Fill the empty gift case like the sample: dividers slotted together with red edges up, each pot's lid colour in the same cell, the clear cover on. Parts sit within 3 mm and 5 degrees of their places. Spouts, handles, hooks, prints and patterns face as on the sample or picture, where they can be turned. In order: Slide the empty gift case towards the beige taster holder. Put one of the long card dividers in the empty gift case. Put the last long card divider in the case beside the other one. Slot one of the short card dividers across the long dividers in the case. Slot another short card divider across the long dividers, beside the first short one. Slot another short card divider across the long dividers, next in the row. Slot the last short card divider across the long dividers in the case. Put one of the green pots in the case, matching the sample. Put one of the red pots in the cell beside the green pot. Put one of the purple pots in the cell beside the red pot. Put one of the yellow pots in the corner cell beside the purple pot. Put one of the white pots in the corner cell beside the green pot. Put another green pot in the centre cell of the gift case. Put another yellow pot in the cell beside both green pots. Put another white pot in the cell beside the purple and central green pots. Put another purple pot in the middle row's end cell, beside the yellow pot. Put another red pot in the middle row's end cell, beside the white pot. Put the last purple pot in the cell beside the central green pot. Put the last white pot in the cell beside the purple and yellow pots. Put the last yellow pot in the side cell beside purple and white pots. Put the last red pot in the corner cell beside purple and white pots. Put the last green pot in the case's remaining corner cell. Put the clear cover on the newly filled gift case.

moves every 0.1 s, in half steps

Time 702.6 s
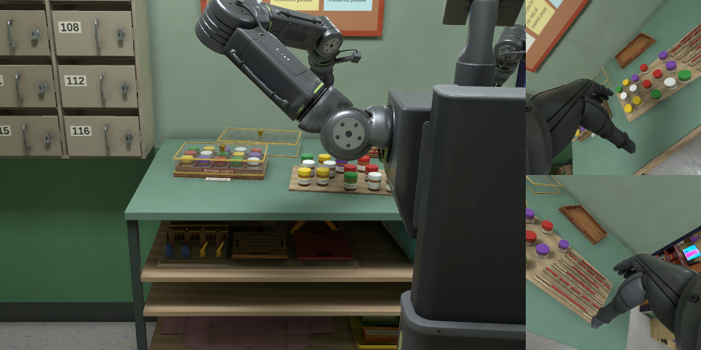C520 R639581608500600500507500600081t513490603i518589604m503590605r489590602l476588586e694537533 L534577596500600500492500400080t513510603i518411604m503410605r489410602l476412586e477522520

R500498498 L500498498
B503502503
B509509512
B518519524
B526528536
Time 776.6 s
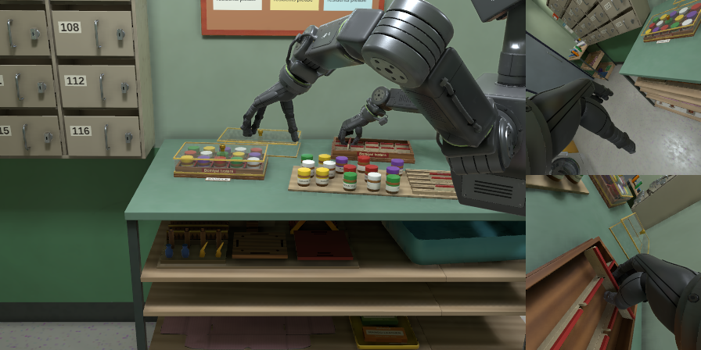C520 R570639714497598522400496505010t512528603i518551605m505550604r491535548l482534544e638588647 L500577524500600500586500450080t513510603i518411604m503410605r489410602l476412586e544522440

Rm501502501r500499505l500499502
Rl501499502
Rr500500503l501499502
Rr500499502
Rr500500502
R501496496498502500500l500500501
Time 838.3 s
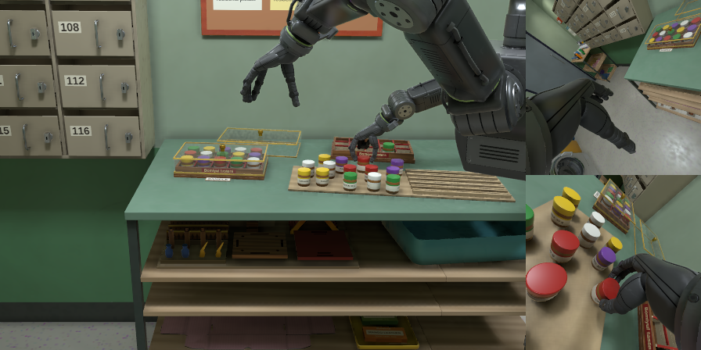C520 R573633660500600501407499537036t512515604i520563605m505563605r492533555l482533550e665562645 L500559524500600500586500450080t513510603i518411604m503410605r489410602l476412586e544504440

Rt500504500i500495500m500495500
Rt500499500i500499500m501500500
Rt501505499i500498499m500499499l500500499
R500496498t501511498i499496499m500497499r500501498l500500498
R500486498t501514498i499494499m499495499r500500497
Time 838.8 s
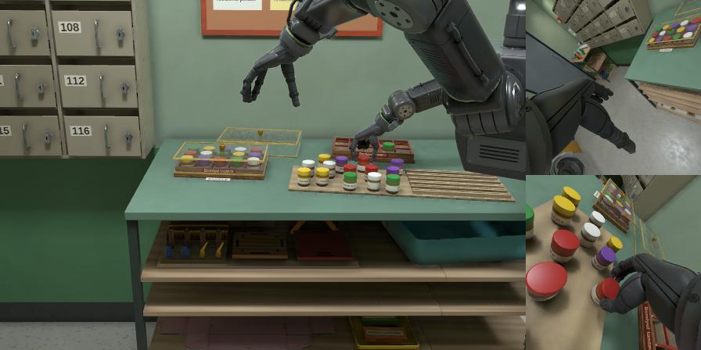C520 R573633660500600501407500538033t512516604i520561605m505562605r492534554l482533549e665562645 L500559524500600500586500450080t513510603i518411604m503410605r489410602l476412586e544504440

R500468498m500494499l501500498
R502446498i499492499m500493498r500500498l501500498
R504428503500502500500r500500498
R511428520500508500500r500500498l500500498
R518438546500516500500t501513497r500500498l500500498
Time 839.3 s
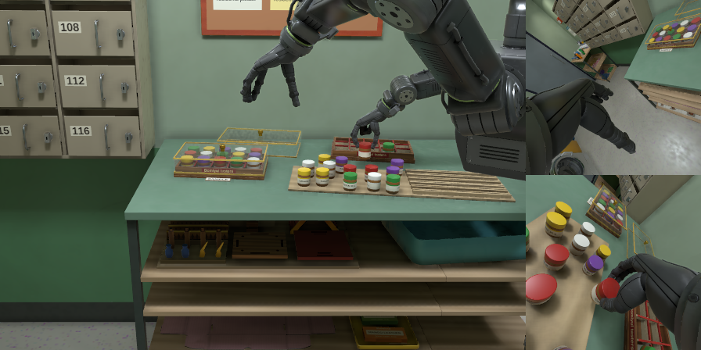C520 R574621662500600501408499540032t512516605i520561606m505561605r492533551l482533546e667558644 L500559524500600500586500450080t513510603i518411604m503410605r489410602l476412586e544504440

R530458579500528500500
R541476609500538500500r500500498l500500498
R552488629500546500500
R554496638500548500500
R551502625502544500500
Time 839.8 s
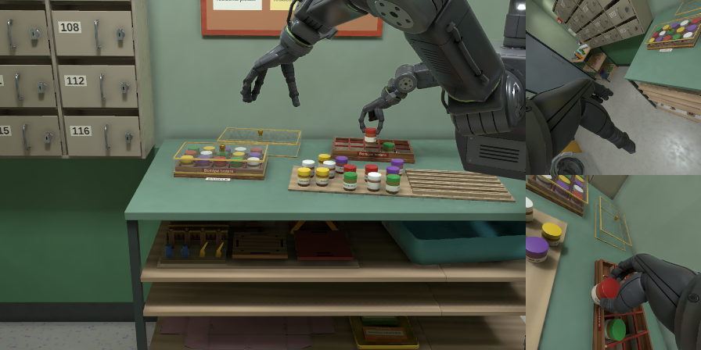C520 R583617687500600500424500565032t512516604i520561606m505561605r492533549l482533544e669556644 L500559524500600500586500450080t513510603i518411604m503410605r489410602l476412586e544504440

R542508603502536500500r499501499l500501499
R529512566502524498500
R516512535502514498500
hold
R502502502r500501499l500501500
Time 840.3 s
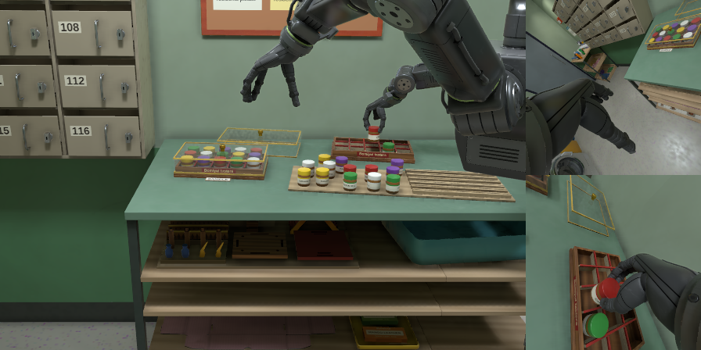C520 R588620699500600500434500575032t512516604i520561606m505561605r491534548l482534543e666558644 L500559524500600500586500450080t513510603i518411604m503410605r489410602l476412586e544504440

hold
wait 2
R501506496
R501518494500502502500
R503534494
R503548496
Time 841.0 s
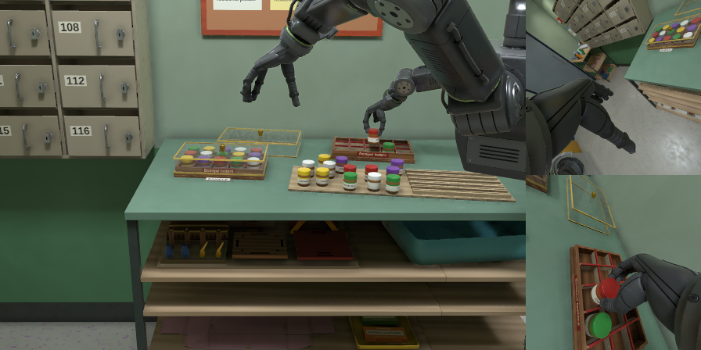C520 R588623699500600500435500576032t512516604i520561606m505561605r491535547l482535543e666559644 L500559524500600500586500450080t513510603i518411604m503410605r489410602l476412586e544504440

R502554498
R500552498
R500538498
R501522496t500510498i500495499m500496499r500501500
R501510496t500503500i500498500m500499500
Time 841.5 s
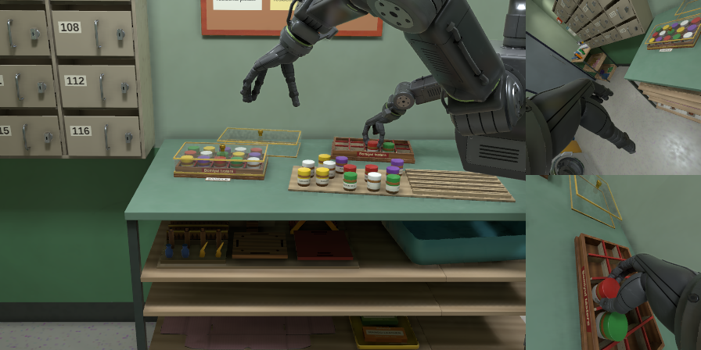C520 R588633699500600500435500576032t512516604i520561606m505561605r491535547l482535543e664562645 L500559524500600500586500450080t513510603i518411604m503410605r489410602l476412586e544504440

Rt500499500i500501500m500501500r500499500
Rt500499500m500501500r500499500
R500498498t500498500i500502500m500502500
Rt500498500i500503500m500502500
Rt500494500i500507500m500506500r500500501l500499501
Rt501495500l500500502
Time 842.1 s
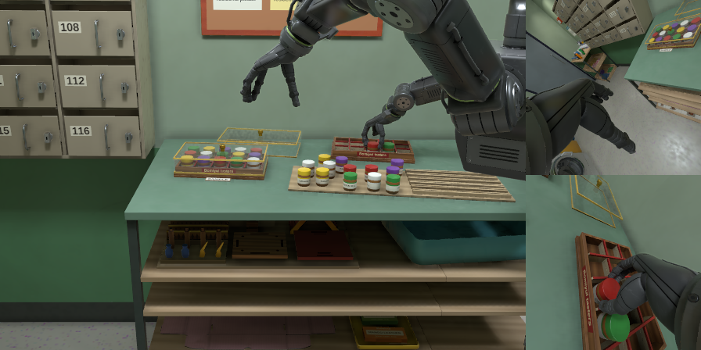C520 R588633699500600500435499576043t512511604i520567606m505566605r492535548l481535544e664562645 L500559524500600500586500450080t513510603i518411604m503410605r489410602l476412586e544504440

Rt501497500r500499505l500499504
Rr500499503l500499502
R502496498l501498503
R500484498r500501503l501499503
R499472494500496500500l501499503
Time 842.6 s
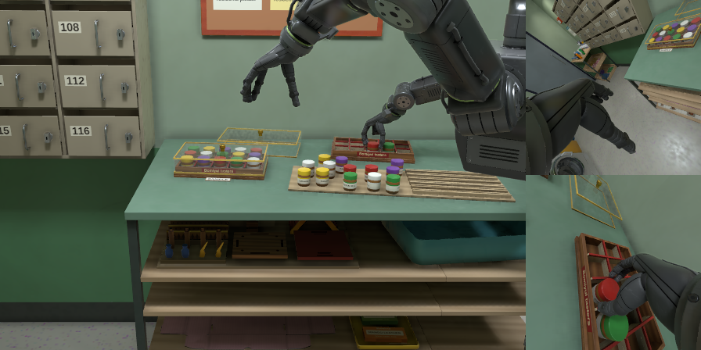C520 R588632699500600500435499576047t513510604i520569606m505569605r492534552l482533548e664562645 L500559524500600500586500450080t513510603i518411604m503410605r489410602l476412586e544504440

R485458479500482500500r500500503
R471452460500464500500r500500502l500500501
R449462434500440500500
R433476411500420500500r500500501
R418488392500404500500e470510509
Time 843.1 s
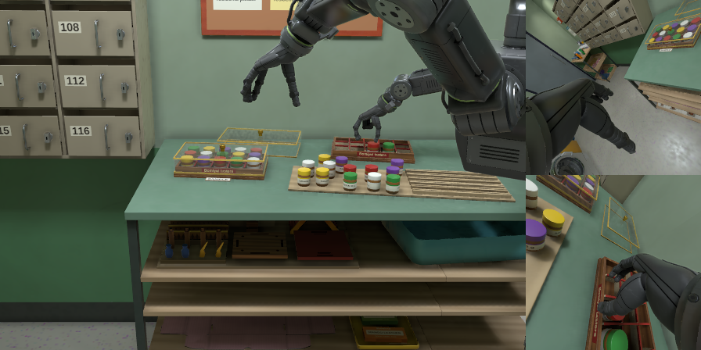C520 R579625687500600501411500546047t513510604i520569606m505569605r492534555l482533550e664560645 L501559524500600500586500450080t513510603i518411604m503410605r489410602l476412586e544504440

R409494384500396500500
R406498379500392500500
R408498382500392502500
R420500394500404502500
R436502413498422502500
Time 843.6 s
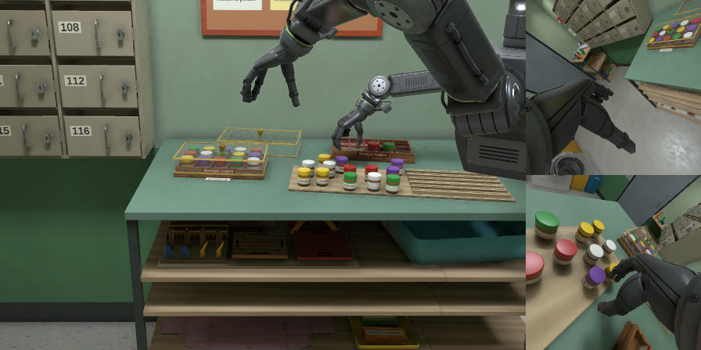C520 R560625663500600501404500472047t513510604i520569606m505569605r492534555l482533550e652566647 L500559524500600500586500450080t513510603i518411604m503410605r489410602l476412586e544504440

R459506444498450500500
R477506467500472500500
R490504486500488500500
hold
hold
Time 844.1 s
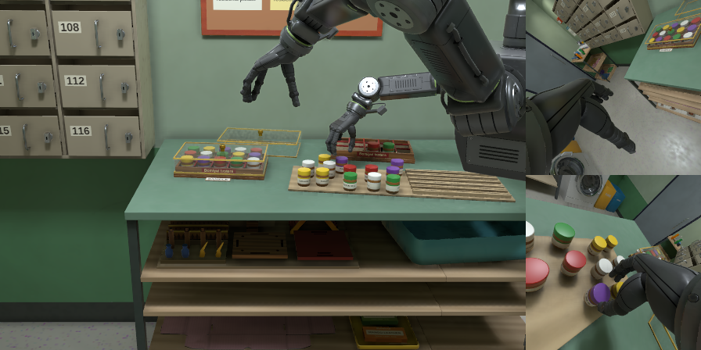C520 R556626657500600500410500456047t513510604i520569606m505569605r492534555l482533550e645569647 L500559524500600500586500450080t513510603i518411604m503410605r489410602l476412586e544504440

hold
R501508496
R501518496
R501530496
R500536498t500503500i500498500m500497500
R500532498t500505500i500496500m500495500
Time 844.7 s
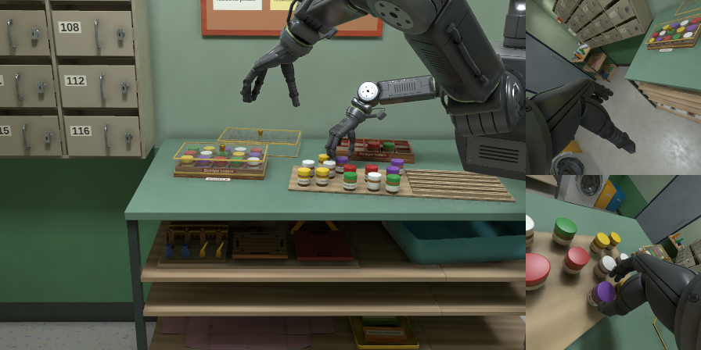C520 R556631657500600500410500456046t513510604i520569606m505568605r492534555l482533550e644571646 L500559524500600500586500450080t513510603i518411604m503410605r489410602l476412586e544504440

R502522498t500505500m500495500
Rt500505500i500495500m500495500
Rt500504500i500494500m500495500
Rt500504500i500494500m500495500
Rt500499500i500494500m500499500
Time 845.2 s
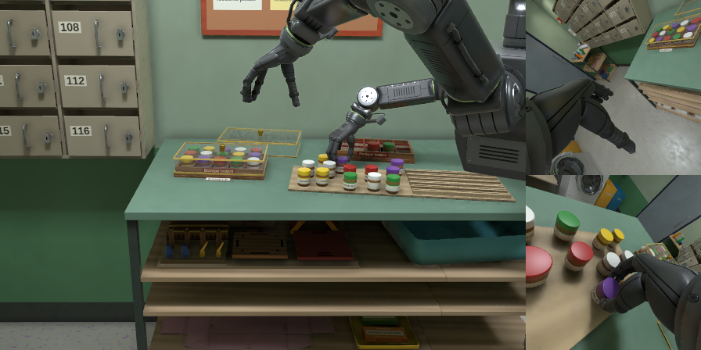C520 R556634657500600500410500456034t513515605i520562606m505561606r492534555l482533550e644573646 L500559524500600500586500450080t513510603i518411604m503410605r489410602l476412586e544504440

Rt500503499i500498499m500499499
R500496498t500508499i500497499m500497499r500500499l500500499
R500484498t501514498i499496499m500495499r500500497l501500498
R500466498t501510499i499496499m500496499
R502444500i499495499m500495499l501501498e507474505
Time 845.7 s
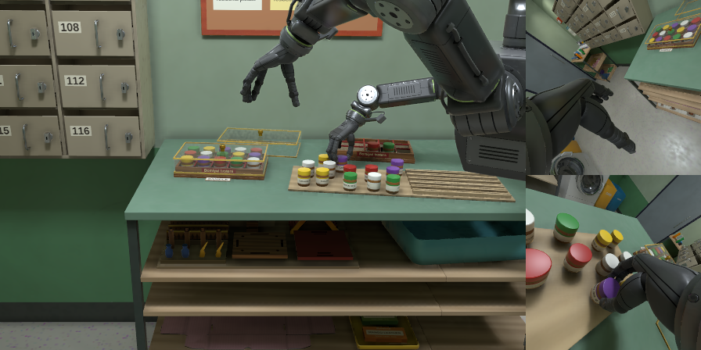C520 R555632657500600500410500456032t513516604i520561606m505561605r492534553l482533548e644572646 L500559524500600500586500450080t513510603i518411604m503410605r489410602l476412586e544504440

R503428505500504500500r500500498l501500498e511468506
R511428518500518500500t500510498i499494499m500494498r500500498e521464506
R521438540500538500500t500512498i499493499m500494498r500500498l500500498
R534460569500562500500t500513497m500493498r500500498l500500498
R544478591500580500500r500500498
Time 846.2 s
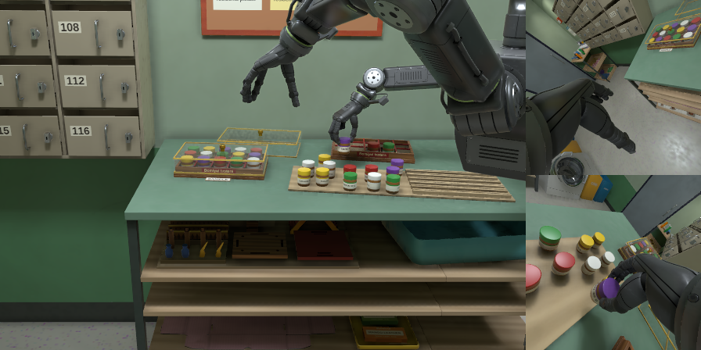C520 R558618663500600501404500474032t513516605i520561605m505560605r492534550l483533545e649565647 L500559524500600500586500450080t513510603i518411604m503410605r489410602l476412586e544504440

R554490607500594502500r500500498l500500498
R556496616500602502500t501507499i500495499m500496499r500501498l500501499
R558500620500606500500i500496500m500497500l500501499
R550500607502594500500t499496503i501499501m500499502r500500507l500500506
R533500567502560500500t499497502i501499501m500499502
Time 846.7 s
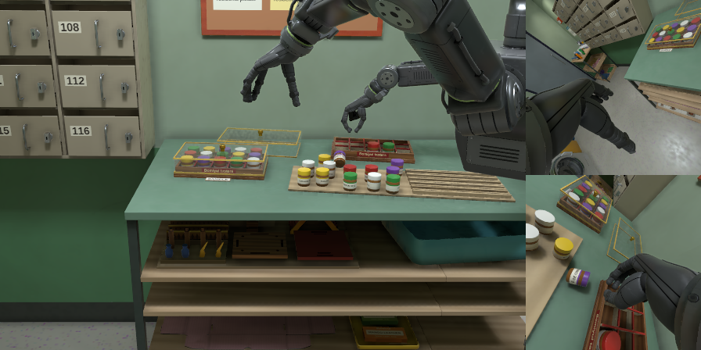C520 R569617688500600499410500545010t514530602i519552605m505552604r492534549l482534545e657561647 L501559524500600500586500450080t513510603i518411604m503410605r489410602l476412586e544504440

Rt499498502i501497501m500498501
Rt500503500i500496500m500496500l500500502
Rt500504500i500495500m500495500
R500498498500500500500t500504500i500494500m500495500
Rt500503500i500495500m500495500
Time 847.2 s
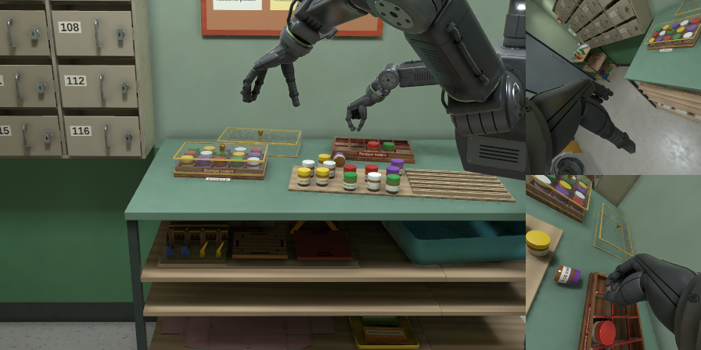C520 R571618692500600500416500555004t513530604i520547606m505547605r492534555l482533550e657561647 L500559524500600500586500450080t513510603i518411604m503410605r489410602l476412586e544504440

Rt500503500i500494499m500495500
Rt499501501i500500501
Rt499490502i501514503m499492493
Rt499476503i498530503m499488477
Rt501467500i496537499m500492464
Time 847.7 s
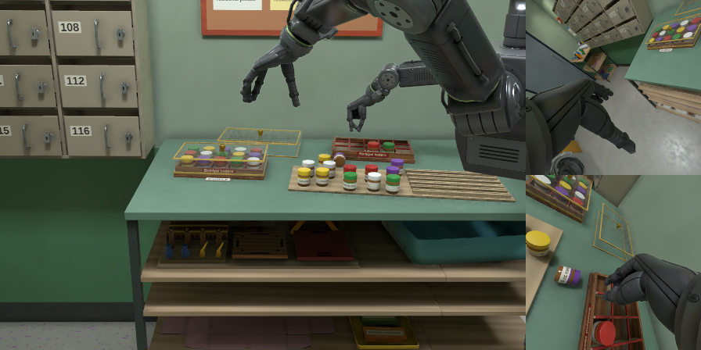C520 R571617692500600500416500555009t512523606i521555608m504536597r492534555l482533550e657561647 L500559524500600500586500450080t513510603i518411604m503410605r489410602l476412586e544504440

Rt501468497i495529497m501500466
Rt501477496i496520496
Rt500487497i496510497
Ri497506498m500502498
Rm500501499
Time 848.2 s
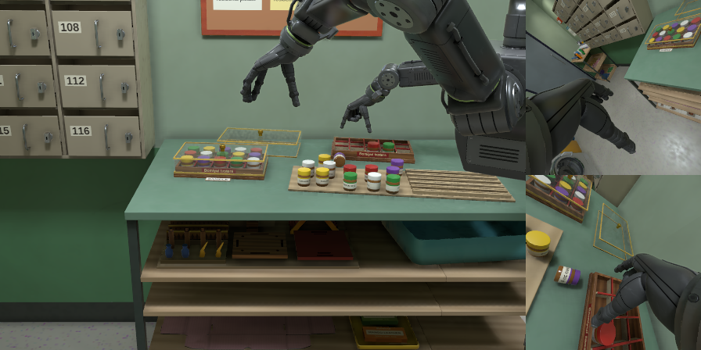C520 R571617692500600500416500555060t513490603i514588604m505536563r492534555l482533550e657561647 L500559524500600500586500450080t513510603i518411604m503410605r489410602l476412586e544504440

Ri499500500
R495498493500494500500t500506501i499495501
R484500487500482500500t500511501i500489501
R462510475500460500500t500512501i500489501
R436524460500438500500t500512500i500488500
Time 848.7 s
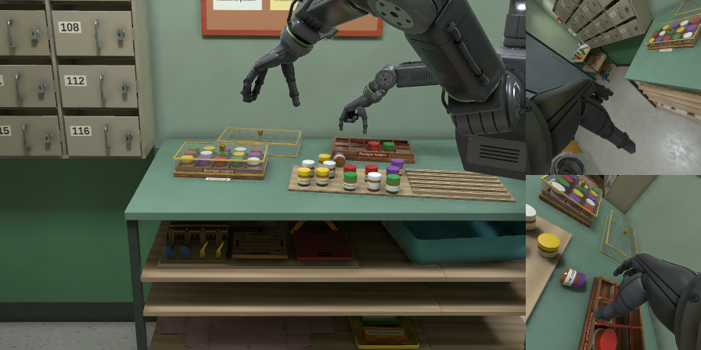C520 R567619689500600500409500542044t513501605i513578605m505537562r492534555l482533550e655562647 L501559524500600500586500450080t513510603i518411604m503410605r489410602l476412586e544504440

R431544457500434500500t500505501i500495501
R443564465502446500500t500501500i500498500
R467564478502466500500t500502500i500499500
R488548488t500508500i500494500m500500499r500500499l500500499
R499524496t499500500i500499500m500499500r499500500l501500500
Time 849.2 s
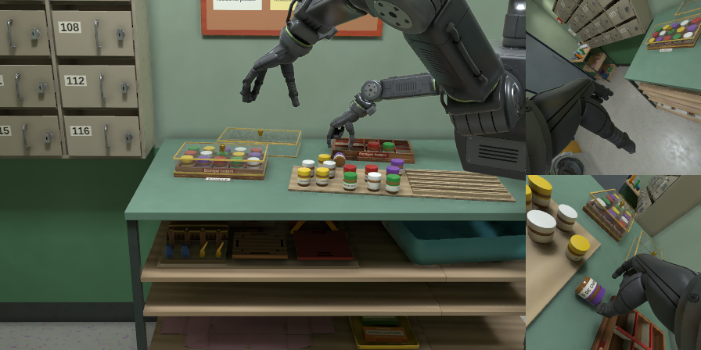C520 R558630684500600500401500513033t513508605i513571606m505537562r492534555l482533550e644570647 L500559524500600500586500450080t513510603i518411604m503410605r489410602l476412586e544504440

Rt499500500i500499500m500499500l501500500
Rt500504499i500494499m500500499r500500499
R500498498t500500499i500501500m500501500r500500501l500500501
Rt500502500i500498500r501500500l499500500
Rt500497500i500504500m500500501r500500501l500500501
Rt500501500i499500500l500499500
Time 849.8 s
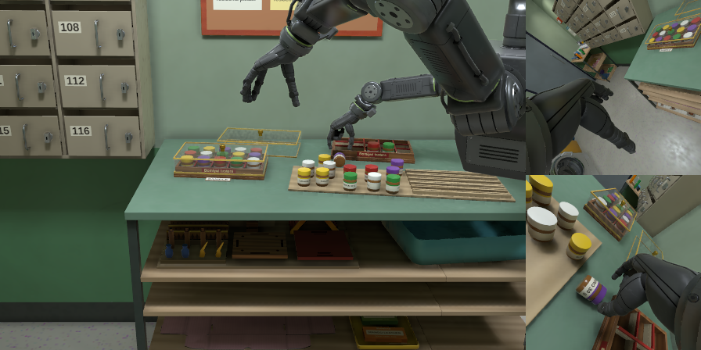C520 R558631684500600500401500513033t513508605i513570605m505537562r492534556l482533550e644570647 L500559524500600500586500450080t513510603i518411604m503410605r489410602l476412586e544504440

R500500498496500501500t500501500l501500500
R500502500489500502500t500501500i500499500
R500506500479500504500
R502510502471502505500
R501514504462502505500
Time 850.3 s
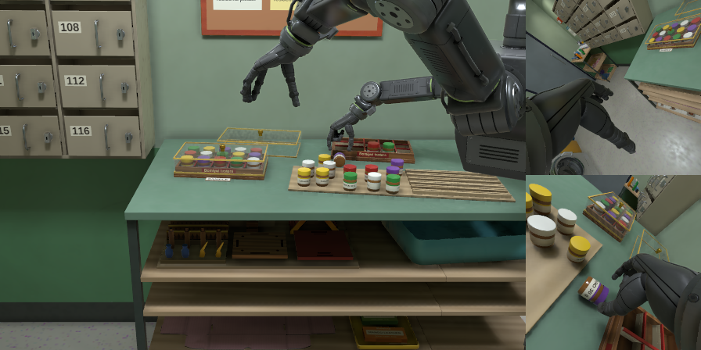C520 R558632684498599487401500513031t513509604i513569605m505537562r492534556l483533550e641572646 L500559524500600500586500450080t513510603i518411604m503410605r489410602l476412586e544504440

R501516504460502505500
R502514502464500506500
R500510500471500505500
R502508500481500503500
R502510498
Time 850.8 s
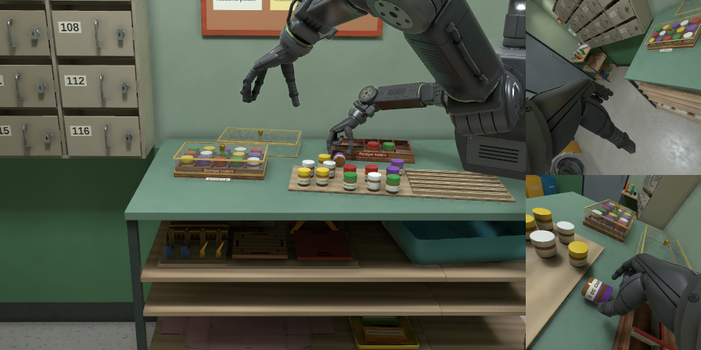C520 R558635684495593465401500513031t513509604i513569605m505537562r492534556l483533550e630577644 L500559524500600500586500450080t513510603i518411604m503410605r489410602l476412586e544504440

R502516498
R501522496
R500522498
R500520498
R500514498
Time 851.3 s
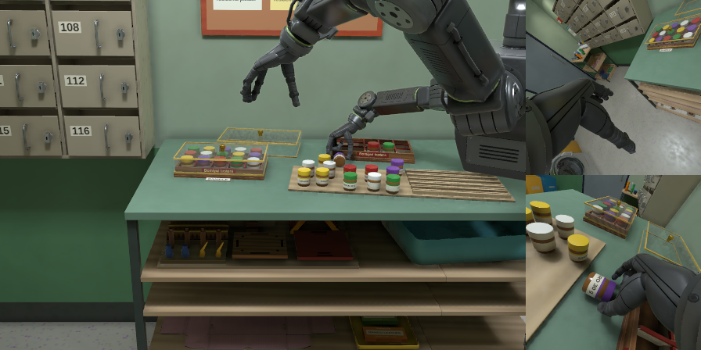C520 R557640684495593464401500514031t513509604i513569605m505537562r492534556l483533550e626579642 L500559524500600500586500450080t513510603i518411604m503410605r489410602l476412586e544504440

hold
hold
R503498496
Rt500505500i500495500
hold
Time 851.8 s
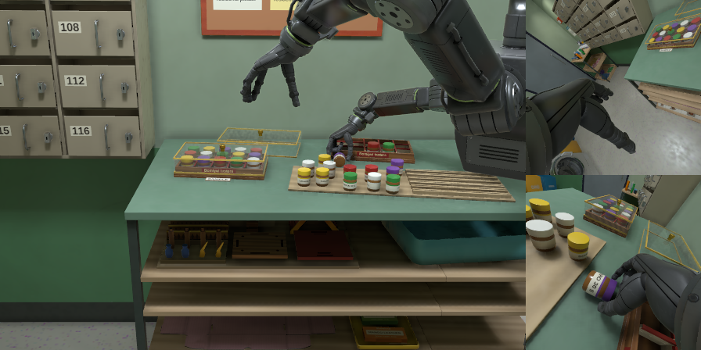C520 R558641684495593464401500514029t513511605i513567605m505537562r492534556l483533550e626579642 L500559524500600500586500450080t513510603i518411604m503410605r489410602l476412586e544504440

Ri500495500
Rt500504500i500495500
Rt500504500i500495500
Rt500504500i500495500
Rt500501500i500498500
Rt500503499i500496499m500500499r500500498l500500499
Rm500500498l500500498
Rt500505499i500495499m500500497r500500497
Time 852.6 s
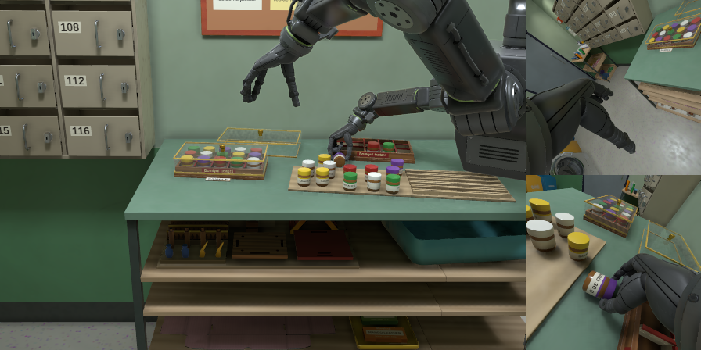C520 R558641684495593464401500514022t513514604i513561605m505536561r492534554l482533549e626579642 L500559524500600500586500450080t513510603i518411604m503410605r489410602l476412586e544504440

Rl500500498
Rm500500498
Rr500501499
hold
R502492498
R502484498
R500476498
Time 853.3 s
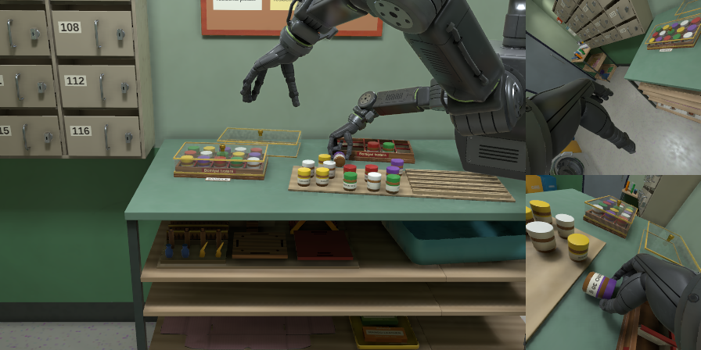C520 R558639684495593464401500514022t512515604i512561605m505537559r492535552l482533547e626579642 L500559524500600500586500450080t513510603i518411604m503410605r489410602l476412586e544504440

R503470496
R503466496
R503466496
R502470498500500502500
R500476498
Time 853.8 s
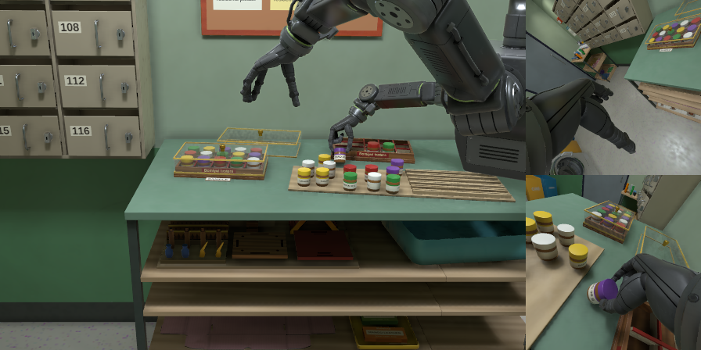C520 R558633684495593464401500514022t512515604i512561605m505536559r492535552l482533547e630577644 L500559524500600500586500450080t513510603i518411604m503410605r489410602l476412586e544504440

R500484498
R500490498
hold
hold
hold
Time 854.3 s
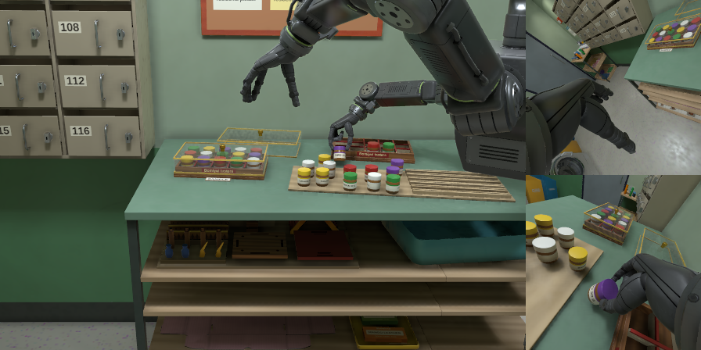C520 R557632684495593464401499514022t512515604i512561605m505536559r492535552l482533547e631576644 L500559524500600500586500450080t513510603i518411604m503410605r489410602l476412586e544504440

R503496496507500497500t501505500m500500499r500500499l500501499e512490502
R501496492517500497500t501506500e531486506
R502494486529500495500e549482511
R504494480538500493500i501495499e559476509
R504492478544500492500
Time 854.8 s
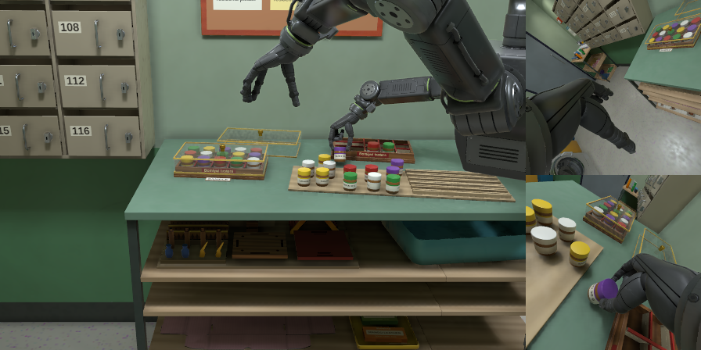C520 R558632683498598482401501514021t513515605i512561605m505536558r492535551l482534546e638573646 L500559524500600500586500450080t513510603i518411604m503410605r489410602l476412586e544504440

R502492476544500494500
R502492480538500495500
R501496484529500497500
R500500490
R501508494
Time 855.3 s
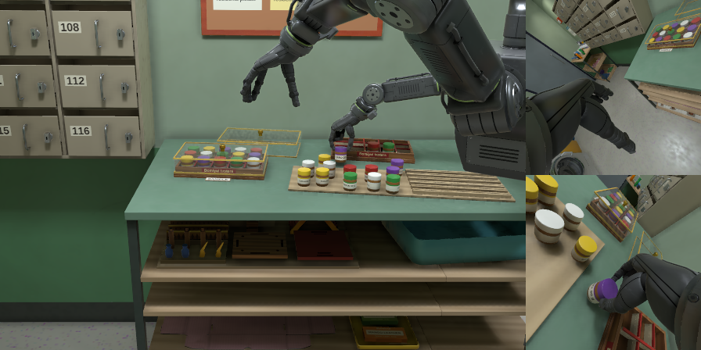C520 R558631680501600505401501514021t513515605i513561605m505536558r492535551l482534546e646569647 L500559524500600500586500450080t513510603i518411604m503410605r489410602l476412586e544504440

R500512498
R500514498
R500510498
R502506498
R502502498502500498500
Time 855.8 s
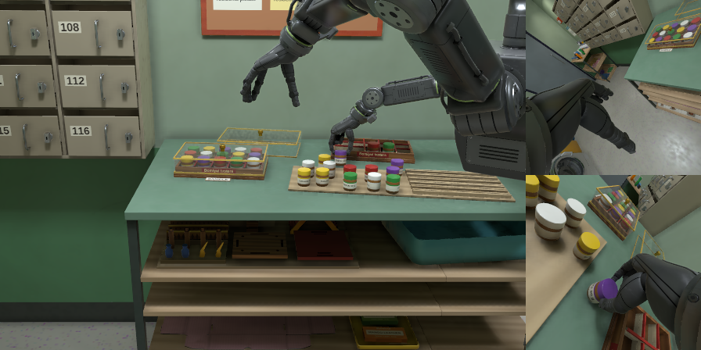C520 R558634680501600504401501514021t513515605i513561605m505536558r492535551l482534546e646570647 L500559524500600500586500450080t513510603i518411604m503410605r489410602l476412586e544504440

Rt499504500i500496500
Rt500501500i500499500
Rt500499500i500501500
R502500498t500499500i500501500
Rt500498500i500502500
